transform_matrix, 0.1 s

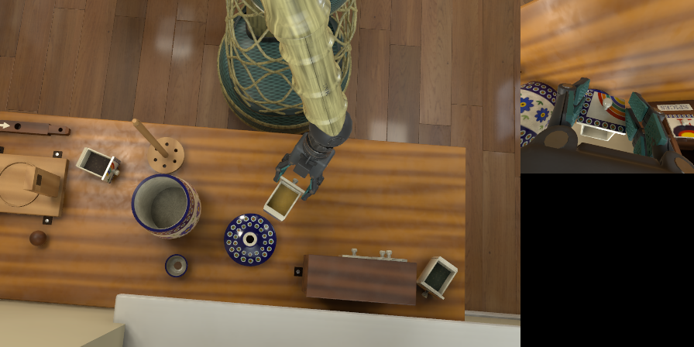R 620 -60 137, 33 -27 -90, 61 79 -1, 67. Base. Camera 793 -162 1291, -17 2 -99, 7 100 0
matrix: -0.717 0.612 0.334 0.620 0.551 0.790 -0.267 -0.060 -0.427 -0.007 -0.904 0.137; gripper: 0.067
base: 0.000 0.000 0.000

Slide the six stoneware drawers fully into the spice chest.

matrix: -0.835 0.387 0.391 0.644 0.347 0.922 -0.171 -0.013 -0.427 -0.007 -0.904 0.145; gripper: 0.058
